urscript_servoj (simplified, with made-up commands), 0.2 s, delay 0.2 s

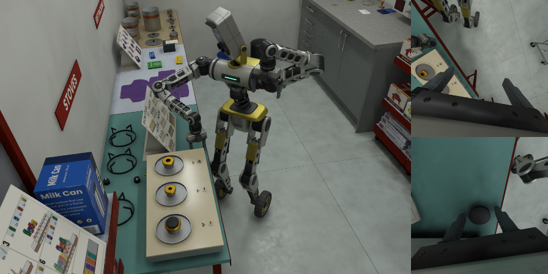R joints 75 33 -104 112 66 -68 28, 367 -79 21, 7 10 -99, -83 56 0, 66. L joints 162 54 -124 94 -49 116 -143, 330 310 490, 0 0 -100, 0 100 0, 110. Torso joints 432. Base. Camera 1577 849 1285, -64 -46 -61, -54 84 -6
right: servoj([1.3092, 0.5838, -1.8234, 1.9495, 1.1462, -1.1856, 0.4889])
right: rq_move(103)
left: servoj([2.8329, 0.9366, -2.1594, 1.6372, -0.8515, 2.0160, -2.4925])
left: rq_move(0)
set_torso([0.432])
set_base([0.000, 0.000, 0.0000])

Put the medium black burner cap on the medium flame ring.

right: rq_move(170)
set_base([0.000, 0.000, -0.0003])
